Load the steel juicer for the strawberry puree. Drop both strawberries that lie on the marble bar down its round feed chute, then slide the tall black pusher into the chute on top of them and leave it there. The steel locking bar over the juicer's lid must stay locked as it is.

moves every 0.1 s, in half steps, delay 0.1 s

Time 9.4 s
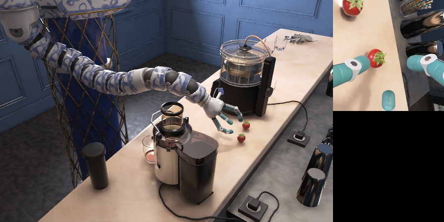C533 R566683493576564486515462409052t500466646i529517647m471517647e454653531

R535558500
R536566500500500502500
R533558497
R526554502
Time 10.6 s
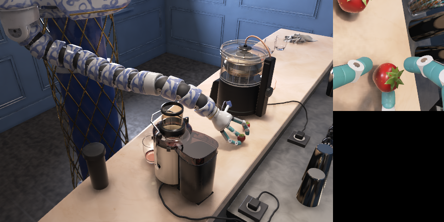C533 R575699493575565486516462409043t500470647i525514647m475514647e463651533

Rt500506500i495497500m505497500
Rt500506500i495497500m505497500
Rt500506500i495497500m505497500
Rt500500499i495497499m501499499
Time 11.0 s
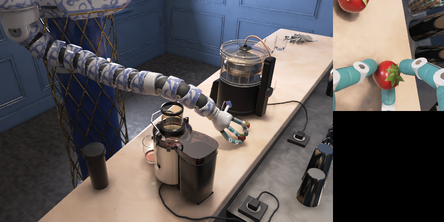C533 R575699493575565486516462409031t500476647i520511647m480512647e463651533

Ri497498500
Rt500506498i495497498m507496497
Ri496498498
R498494502m507496498
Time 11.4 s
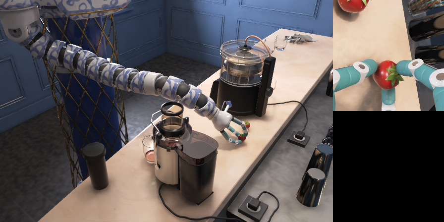C533 R575699493575565486516462409028t500476647i517510647m480511647e463651533

R496476501
R494454499
R490436498
R490430498
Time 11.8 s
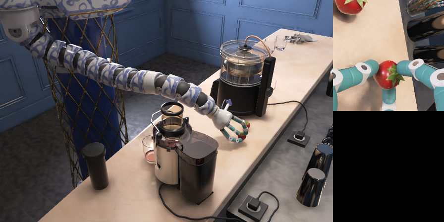C533 R575694492575564486516462409027t500478647i517510647m481512647e462649533

R494446501
hold
hold
hold
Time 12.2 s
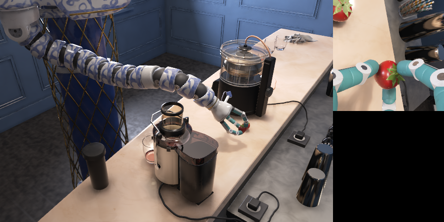C533 R574686492575564486516462409027t500478647i517510647m481512647e462646533

R485476493500502502500e496486501
R472452485501506504500e492472501
R456422474501510506500e486456500
R446406469503512509500i495497497m505495497e485442495
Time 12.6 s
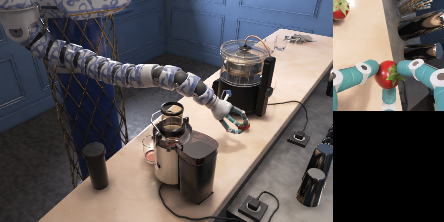C533 R572683490574565485515462409027t500478647i517510647m481512647e461644533

R440390461503514509500e483432491
R438386461503514509500e483426491
R435386463503516509500
R432386460503516509500
